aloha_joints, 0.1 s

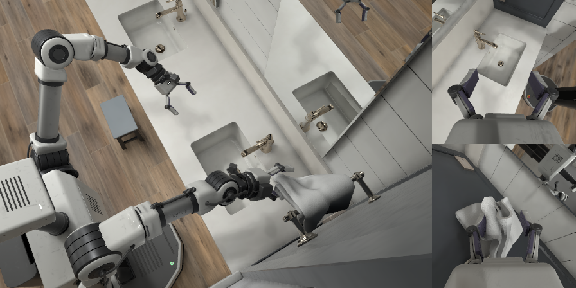R joints 166 -10 95 -29 -18 91, 677 -225 599, 82 -21 -53, 54 57 61, 64. L joints 149 27 105 43 -41 64, 584 245 363, 32 -70 -64, -91 -41 0, 96. Torso joints 829. Camera 403 -349 1518, 16 32 -93, 87 -49 -1
[2.594, 0.471, 1.836, 0.759, -0.712, 1.120, 1.00, 2.900, -0.176, 1.656, -0.504, -0.311, 1.597, 0.66, 0.829]

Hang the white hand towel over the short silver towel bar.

[2.593, 0.471, 1.835, 0.760, -0.713, 1.119, 1.00, 2.922, -0.195, 1.729, -0.234, -0.276, 1.290, 0.78, 0.829]
